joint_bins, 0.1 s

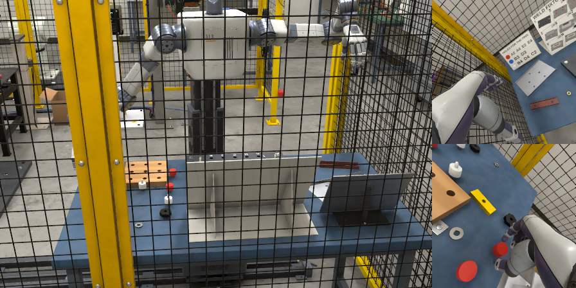R joints -20 31 44 92 58 -66 -38, 344 -596 37, 0 0 -100, 100 -3 0, 21, tips 15 22 124, 15 72 125, 6 43 74, -10 40 66, -21 39 60. L joints -37 82 68 117 90 -84 14, 424 446 427, 0 0 -100, -99 13 0, 96, tips 15 12 123, 21 -106 124, 4 -106 125, -13 -107 122, -28 -104 102. Torso joints 804. Base. Camera 2035 -586 910, -87 26 -42, 29 96 0

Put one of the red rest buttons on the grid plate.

128 128 128 127 128 128 128 55 128 128 128 128 128 128 128 128 128 128 128 128 128 128 128 128 128 128 128 128 128 128 255 128 128 128 128 128 128 128 128 128 128 128 128 128 128 128 128 128 128 128
